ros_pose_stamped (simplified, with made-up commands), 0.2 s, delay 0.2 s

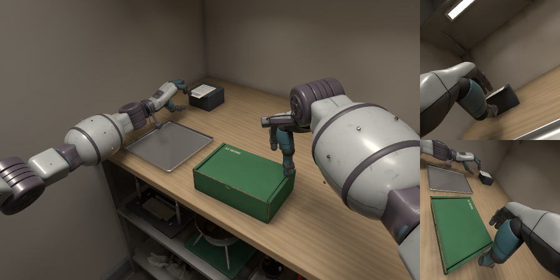R 814 -82 148, 1 0 -100, 76 65 0, 90, tips 21 3 154, 30 113 154, 6 113 155. L 1029 456 79, 82 -2 -58, -58 2 -82, 42, tips 21 -27 153, 30 -89 155, 6 -90 155. Base. Camera 188 -345 660, 64 52 -56, 60 -80 -5
right_pose: {position: {x: 0.8137, y: -0.0822, z: 0.1482}, orientation: {x: 0.419, y: 0.908, z: 0.000, w: 0.003}}
right_gripper: {position: 0.0902}
right_thumb: {thumb_x: 0.0211, thumb_y: 0.0028, thumb_z: 0.1536}
right_index: {index_x: 0.0297, index_y: 0.1135, index_z: 0.1543}
right_middle: {middle_x: 0.0057, middle_y: 0.1134, middle_z: 0.1547}
left_pose: {position: {x: 1.0292, y: 0.4561, z: 0.0788}, orientation: {x: -0.619, y: 0.637, z: -0.327, w: 0.322}}
left_gripper: {position: 0.0422}
left_thumb: {thumb_x: 0.0213, thumb_y: -0.0268, thumb_z: 0.1531}
left_index: {index_x: 0.0297, index_y: -0.0892, index_z: 0.1545}
left_middle: {middle_x: 0.0058, middle_y: -0.0895, middle_z: 0.1546}
base: {forward: 0.0000, left: 0.0000, turn_left: 0.000}

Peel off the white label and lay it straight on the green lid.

right_pose: {position: {x: 0.8132, y: -0.0820, z: 0.1481}, orientation: {x: 0.419, y: 0.908, z: 0.000, w: 0.003}}
right_gripper: {position: 0.0903}
right_thumb: {thumb_x: 0.0208, thumb_y: 0.0028, thumb_z: 0.1537}
right_middle: {middle_x: 0.0057, middle_y: 0.1126, middle_z: 0.1546}
left_pose: {position: {x: 1.0349, y: 0.4545, z: 0.0790}, orientation: {x: -0.619, y: 0.637, z: -0.327, w: 0.322}}
left_gripper: {position: 0.0377}
left_thumb: {thumb_x: 0.0213, thumb_y: -0.0308, thumb_z: 0.1531}
left_index: {index_x: 0.0297, index_y: -0.0872, index_z: 0.1545}
left_middle: {middle_x: 0.0058, middle_y: -0.0865, middle_z: 0.1546}
base: {forward: 0.0000, left: -0.0001, turn_left: 0.000}
